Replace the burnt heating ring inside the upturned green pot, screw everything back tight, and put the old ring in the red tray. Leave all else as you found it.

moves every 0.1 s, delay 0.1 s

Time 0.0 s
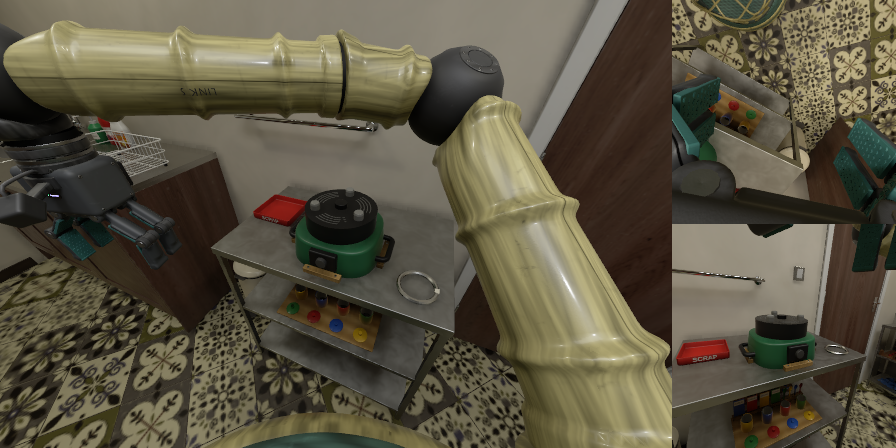C537 R419558317499600500401499515112e538509340

hold
B501500505
B502500519
R499500500 B504500537
B506500552
B508500560
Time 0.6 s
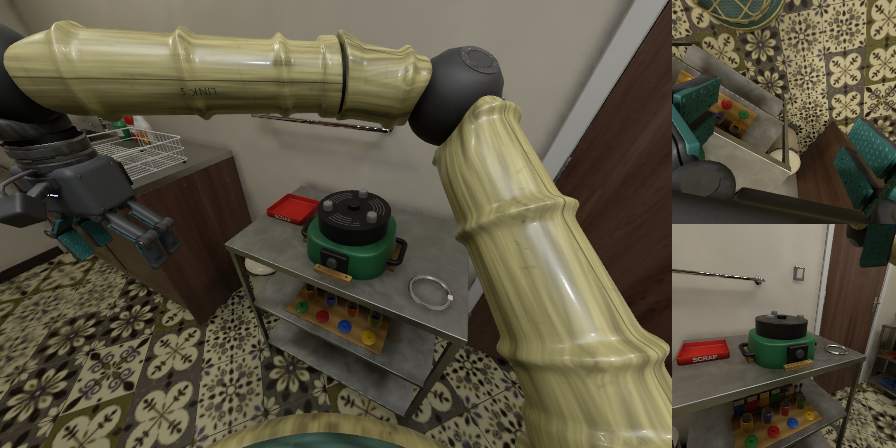C537 R419558317499600500401499515112e540509339

B508500561
R499500500 B507500555
B505500544
B503500527
R502500500
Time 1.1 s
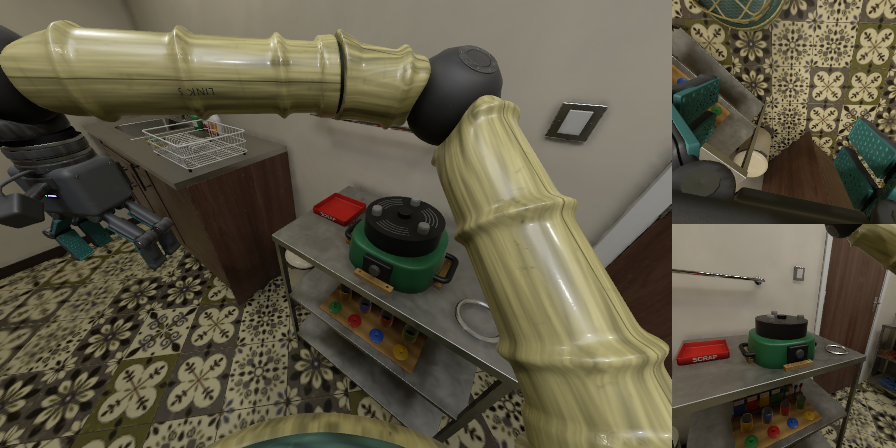C537 R419558317500600500401500515112e539509340

R503499500
hold
hold
hold
hold
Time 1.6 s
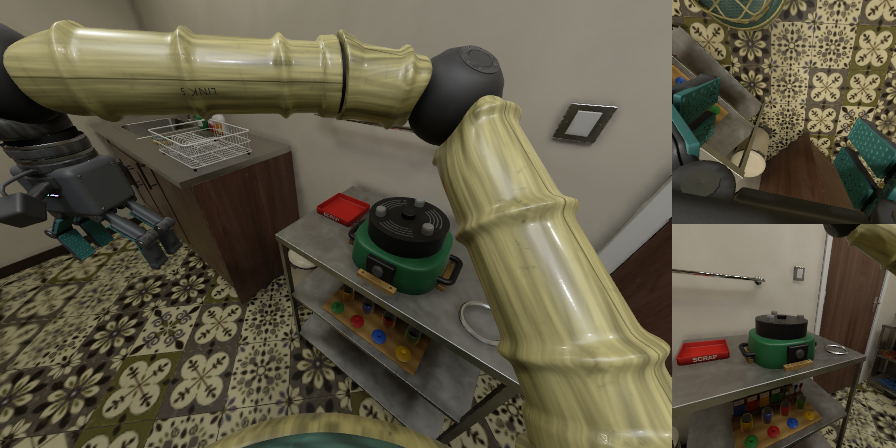C537 R419558317500600500401500515112e538509340

R516502510500523500460
R531505521500546499460
R541505526500555500460
R541505527500556500460
R540506526500555500469
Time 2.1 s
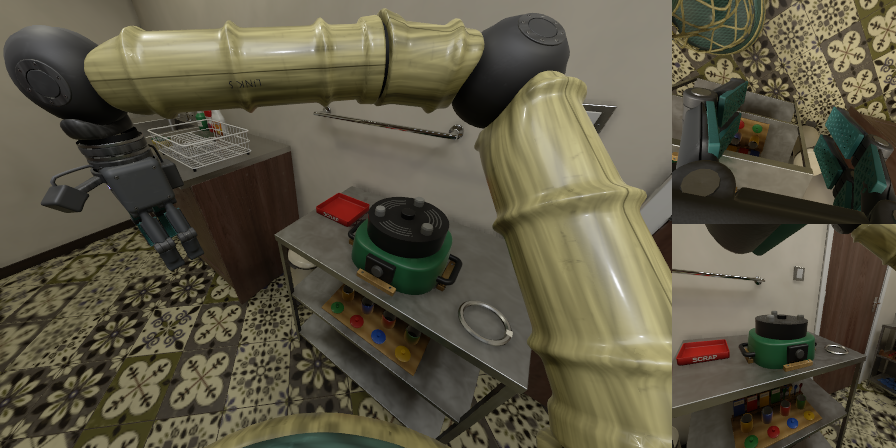C537 R432560326500600500430500572064e550502337

R541506527501555500500
R541505527501555500500
R541505527500556500500
R540505527500555500500
R540506527500555499500
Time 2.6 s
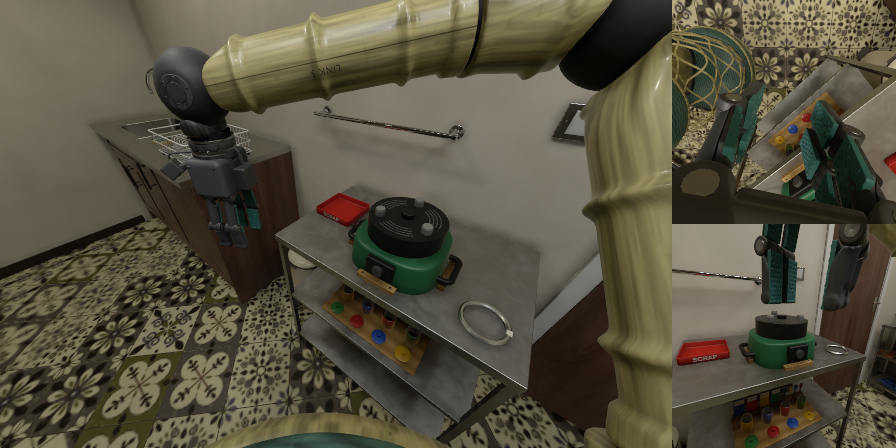C537 R455563341500600500528500596048e572490326

R540506526500555499500e521476471
R540505527501555500500
R540505527501555500500
R541506527500555499500
R541506527500555499500
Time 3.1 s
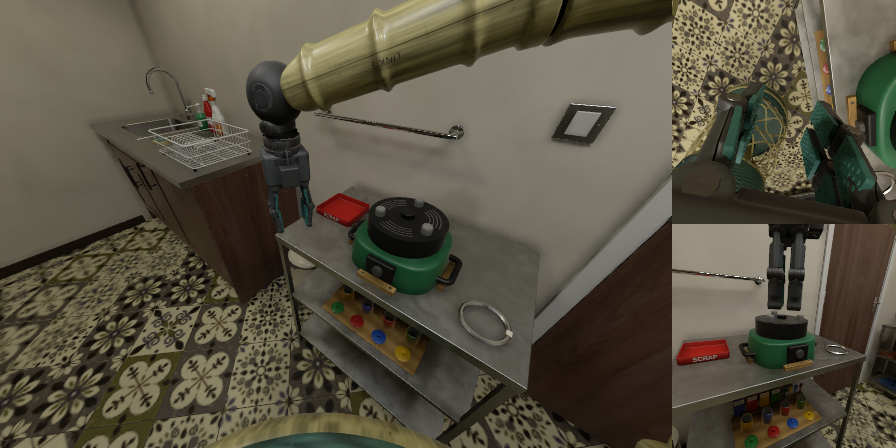C537 R479567357500600499599500514048e585477309

R540505527501555499500
R540505526501555499500
R539506527501555500500
R540507527500556500500e489483478
R540506527500556499500e484484480
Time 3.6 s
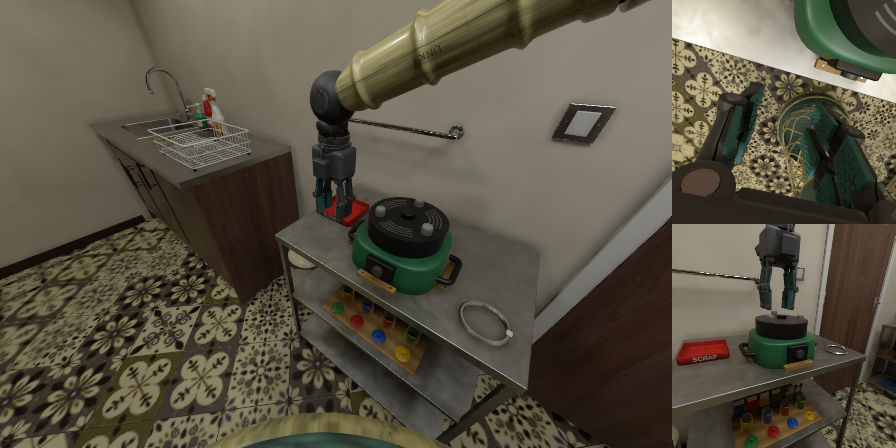C537 R499571370499600500570500428048e586470298

R539505527500555499500e482487484
R540506527501555499500
R541506527500555499500
R539506527500555499500
R536506525500554499500
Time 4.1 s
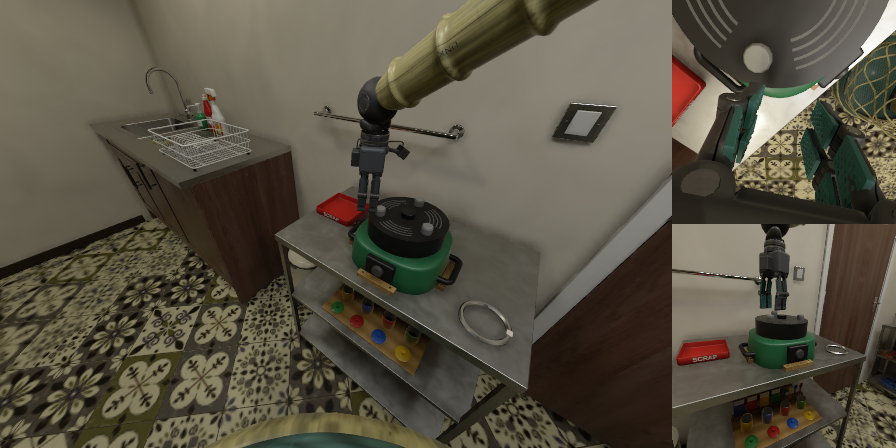C537 R522574385499600499472499404048e576463291

R531505521501551499500e478497501
R519502513501532499500e489499502
R506501504500511499500e497500502
Re499500501
hold
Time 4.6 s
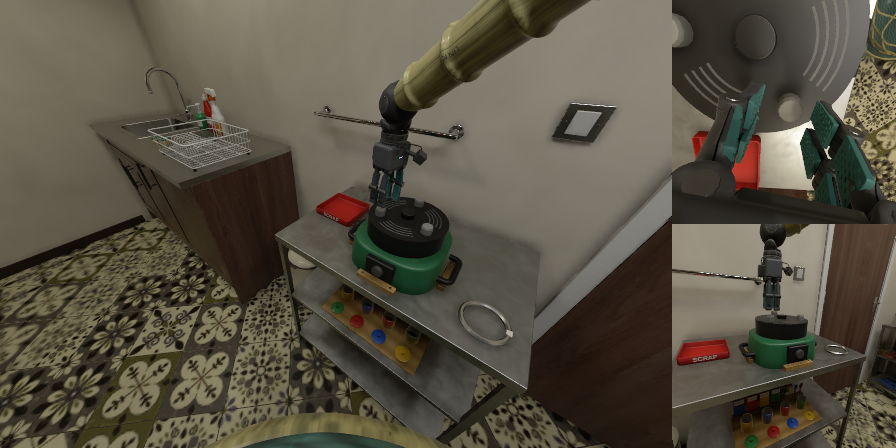C537 R533576393500600500423500436048e569462292

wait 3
R499500500
hold
R499500500
hold
hold
R497512498e511506507
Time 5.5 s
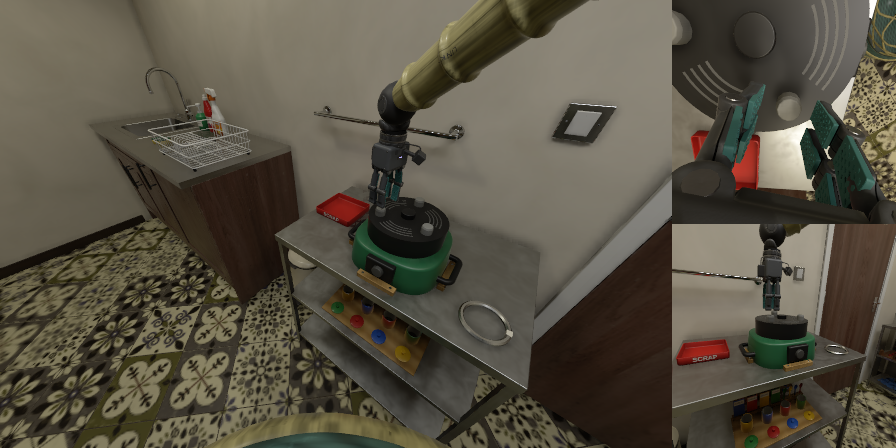C537 R532576393500600500423500436048e568462292

R495523497e514509512
R497524499e507507511
R498517499500500500460
R499508499501500500460
R500503499500500500460
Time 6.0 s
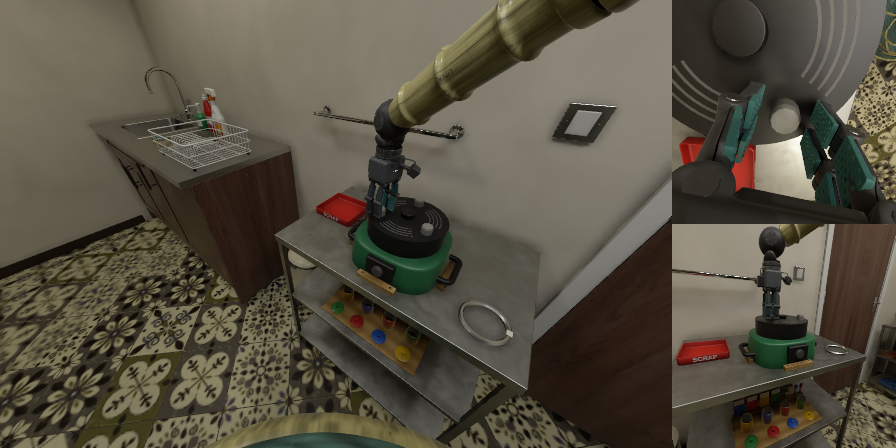C537 R531585392500600500423500436045e572465296

R500501500500500500473
hold
hold
R500501500500476500500
R500501500500452500500
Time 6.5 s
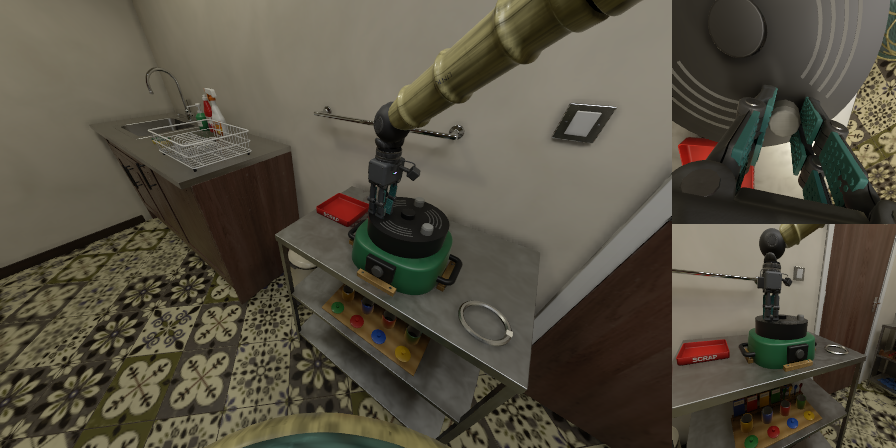C537 R531585392500600500426501433026e572465297

R500501500500442501500
R500501500500441501500
R500501500500441500500
R500501500499441500500
R500501500499442501500
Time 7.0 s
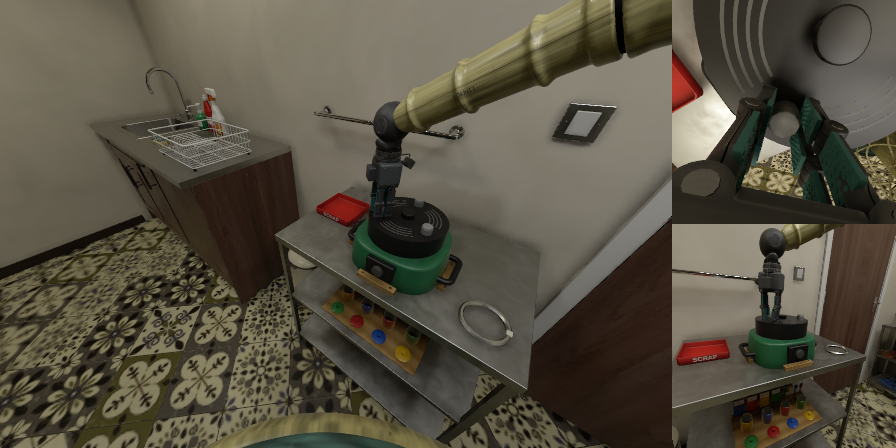C537 R531585392501600501522500403026e594475302

R500501500499442501500e532527513
R500501500499442500500
R500501500500441500500
R500501500499441500500
R500501500499442500500
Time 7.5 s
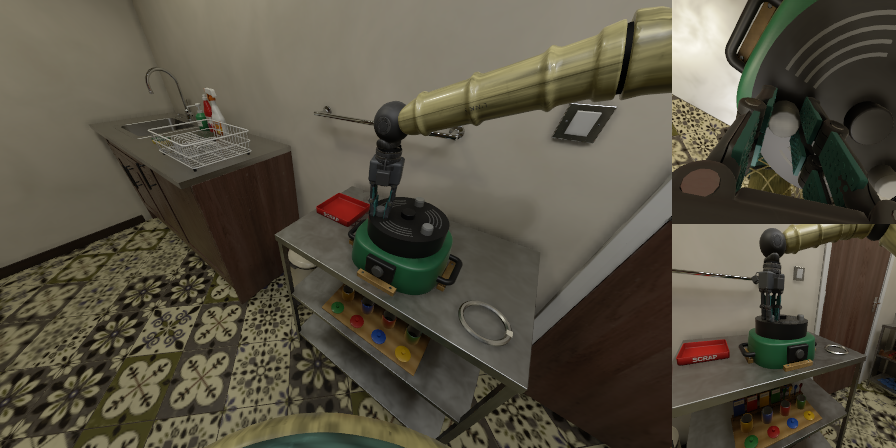C537 R531585392500600501597500474026e611489309

R500501500500444500500
R500501500500445500500
R500501500499444500500
R500501500499444500500
R500501500500445500500
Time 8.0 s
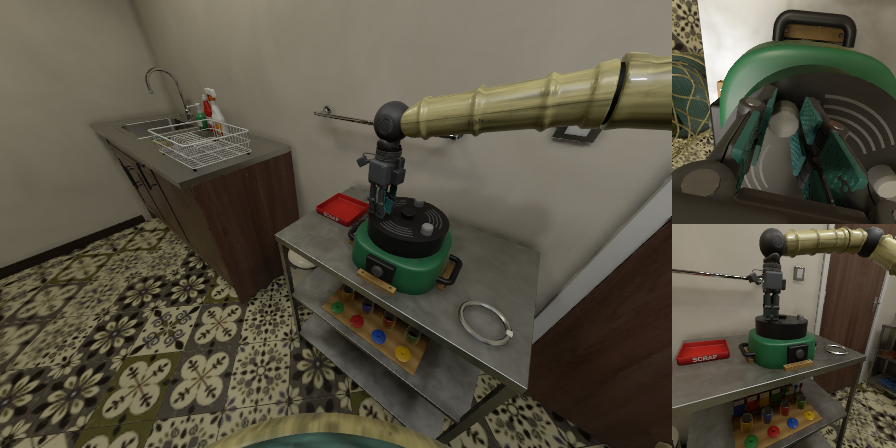C537 R531585392500600500570500571026e621503314

R500501500500445500500
R500502500500446500500
R500502500500446500500
R500502500500447500500
R500502500500447500500
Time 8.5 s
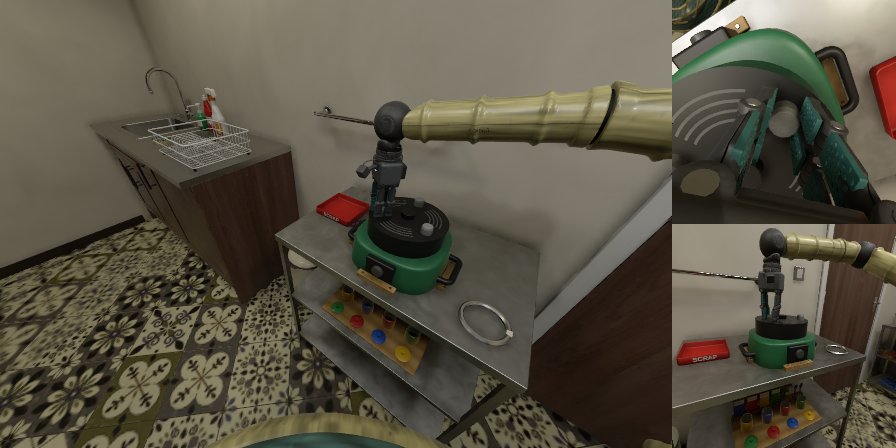C537 R531585392500600500477500597026e626514319

R500502500500447500500
R500502500500447500500
R500502500500447500500
R500502500500447500500
R500502500500447500500
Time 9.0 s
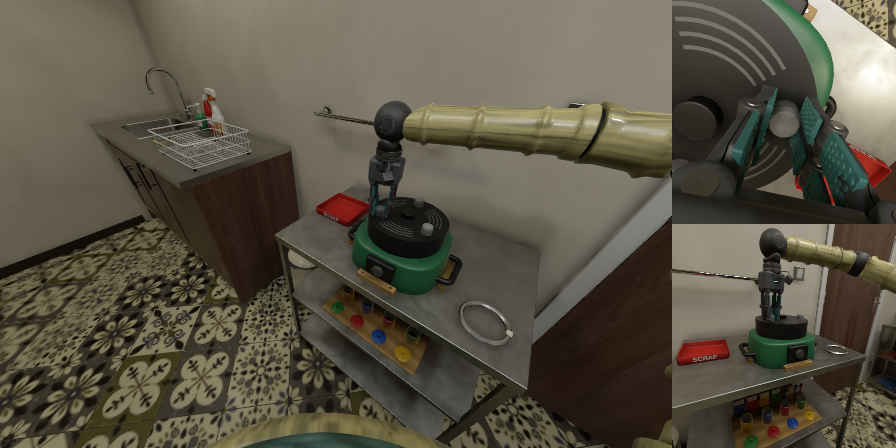C537 R531585392500600500406500535026e630523322

R500502500500447500500
R500502500500447500500
R500502500500448500500
R500502500500447500500
R500502500500459500518
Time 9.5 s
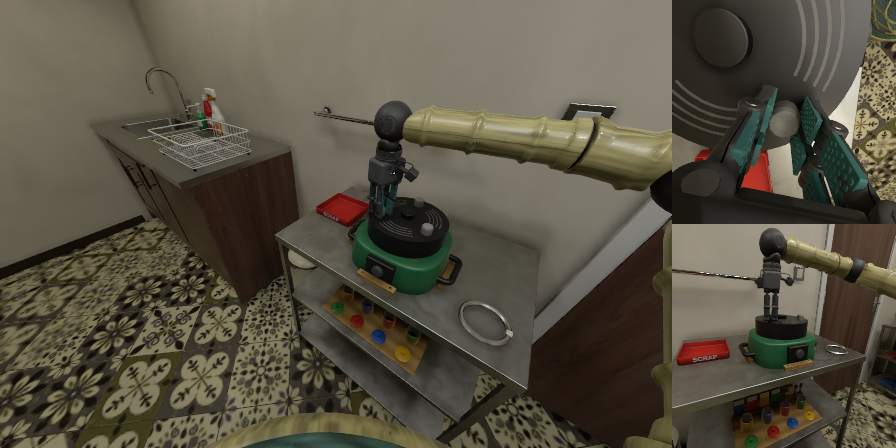C537 R531585392500600500419500442026e631531324

R500502500500479500500
hold
hold
hold
hold
R500500500500522499500e499496499
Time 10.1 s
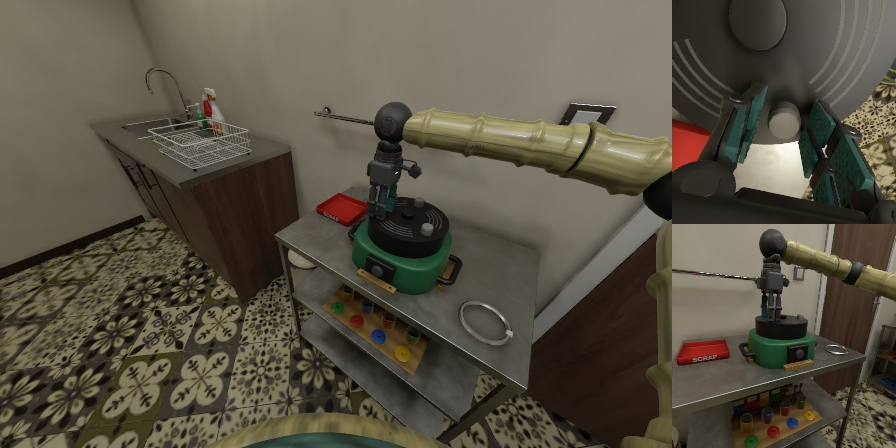C537 R531585392500600500438500421044e632534325

R500499500500544499500
R499499500500552500500
R499499499500552500500
R500500500500552500500
R500499500500552500500
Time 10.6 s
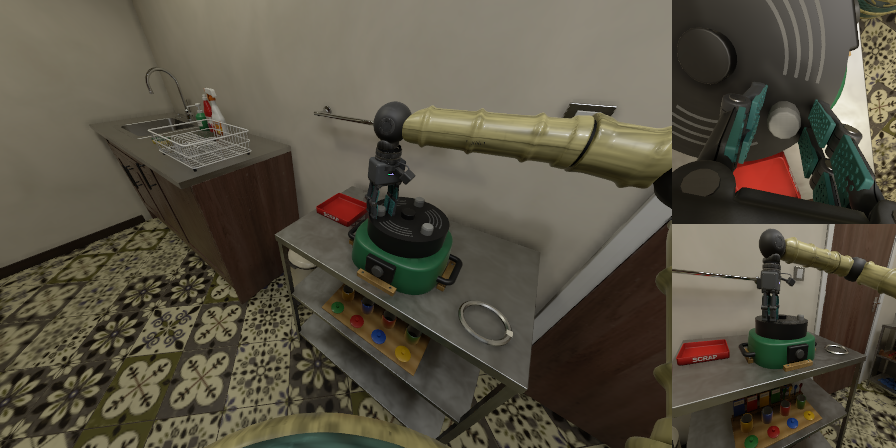C537 R531585392500600500402500481044e630528324

R499500500501553500500e497487495
R499499500501552500500
R500500500500551500500
R500499500500551500500
R500499500500552500500
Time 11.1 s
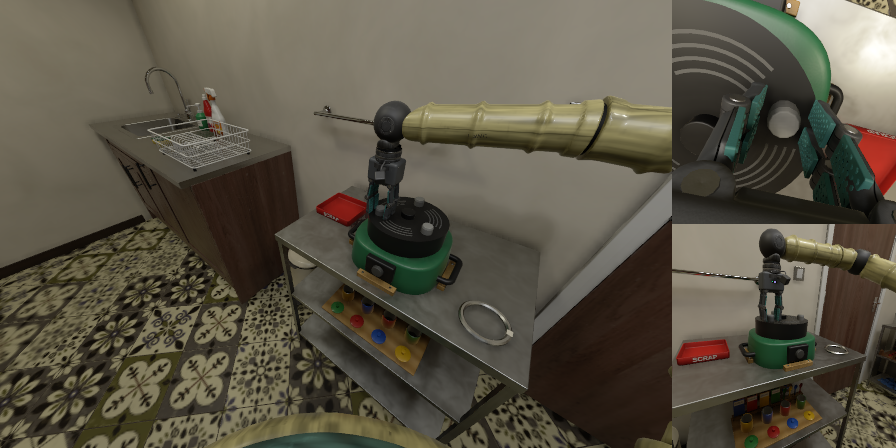C537 R531585392500600500430500571044e628520321

R500499499500553500500
R500500500500553500500
R499500500500553500500
R499500500501553500500
R500499500501555500500
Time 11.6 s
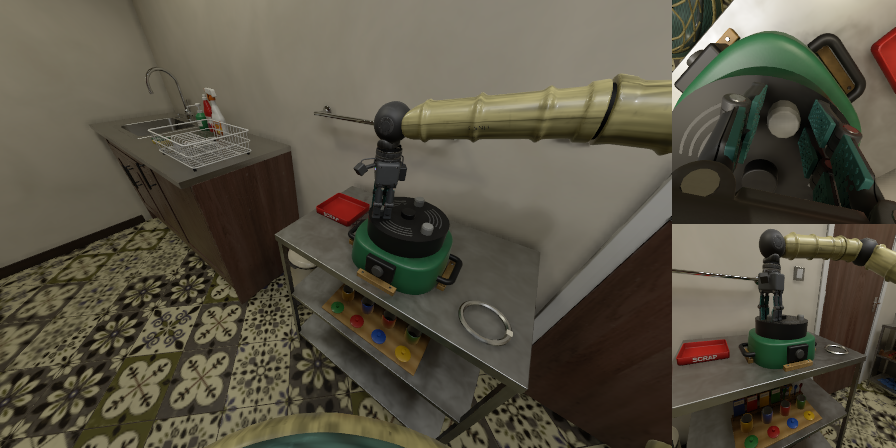C537 R531585392500600500521500598044e624510317

R500499499500555500500
R500499500500555500500
R499500500500555500500
R500499500500555500500
R500499500500554500500
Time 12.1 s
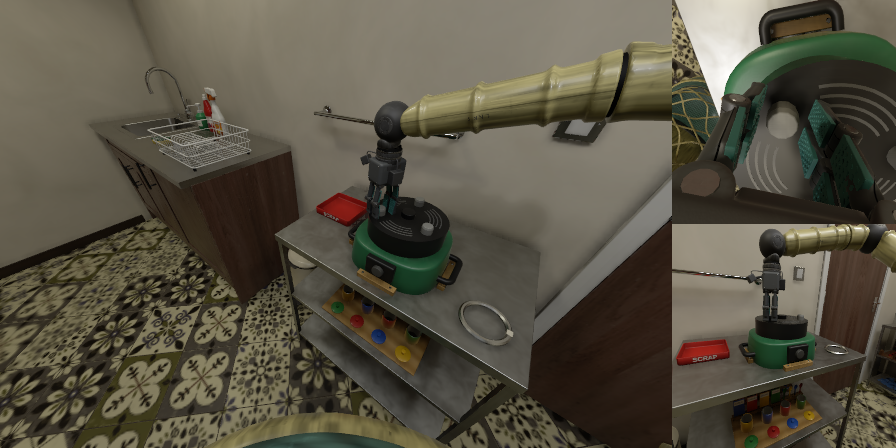C537 R531585392500600500595500532044e618498313

R500499500500555500500
R499500499500556499500
R499499500500557499500
R499499500500557500500
R500499500501557500500
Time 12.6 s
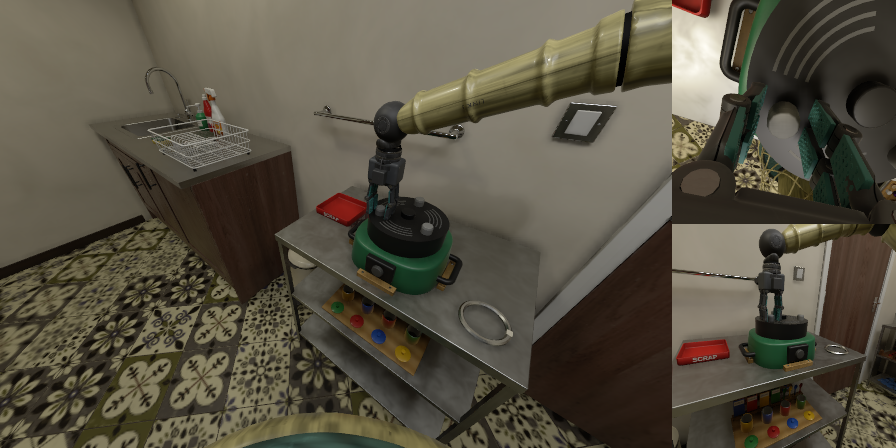C537 R531585392500600500575500434044e606485307

R500500500500558500500
R499499500500558500500
R499499500500556499500
R500499499500556499500
R500499500500557500500
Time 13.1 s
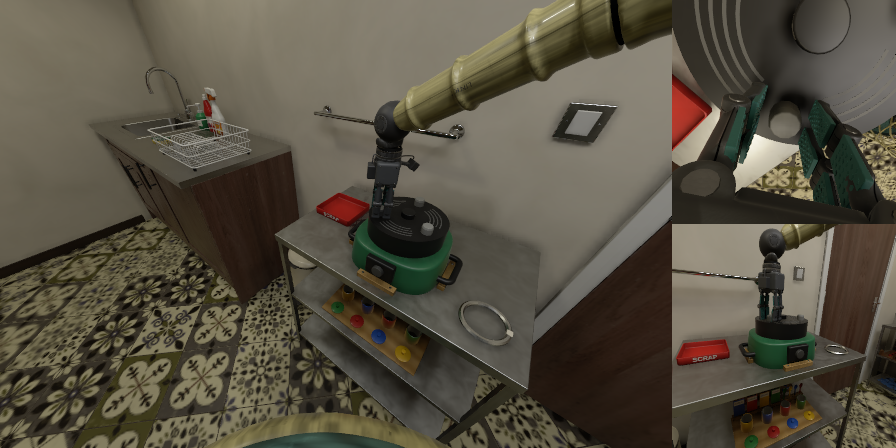C537 R531585392500600500477500403044e588472301

R500499500500546500500
R500500500500524500500
hold
hold
hold
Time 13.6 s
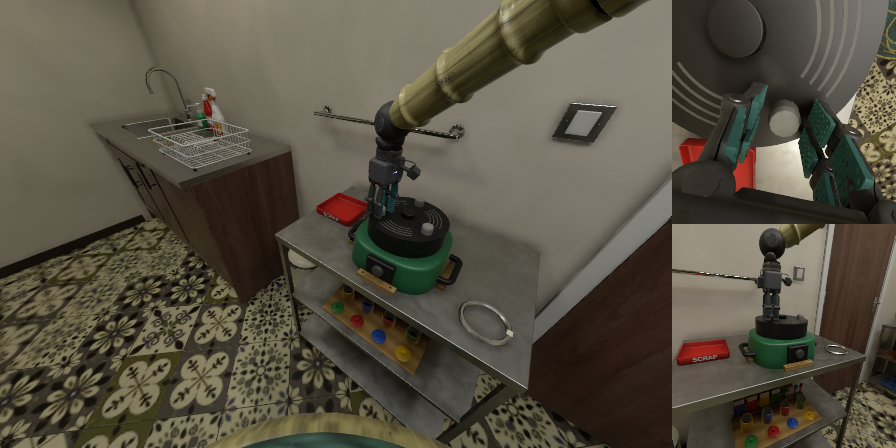C537 R531585392500600500423500437044e573466297

R499500500500499500460
R499500500500499500460
R500500500500500500460
R500500500500500500473
hold
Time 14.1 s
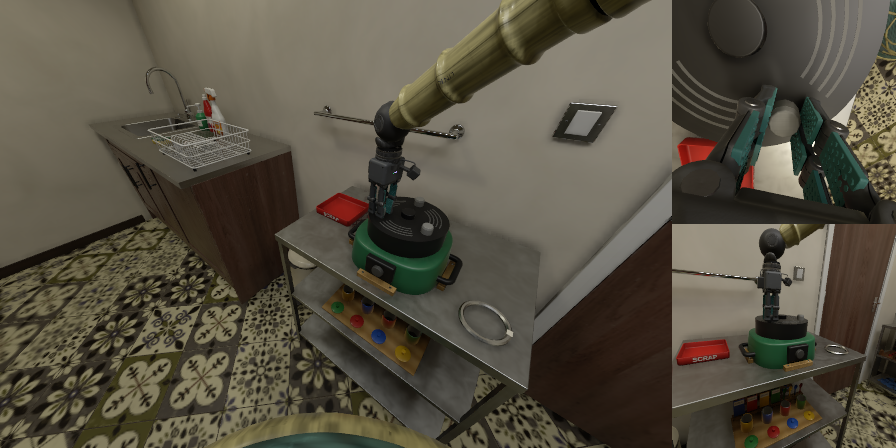C537 R531585392500600500423500436026e574466297

hold
R500500500500489499500
R500500500500467499500
R500500500500450500500
R500500500500444501500
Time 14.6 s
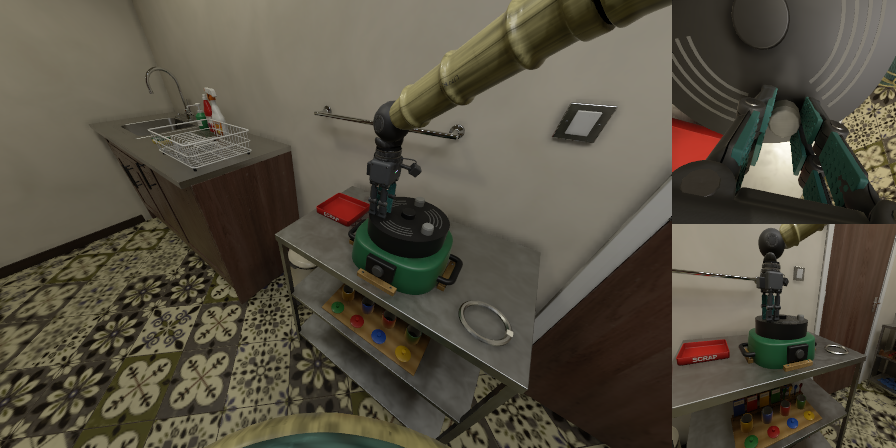C537 R531585392501600499448500415026e579468298

R500500500500442501500
R500500500500442501500
R500500500500442501500
R500500500500442501500e534525512
R500500500500443501500
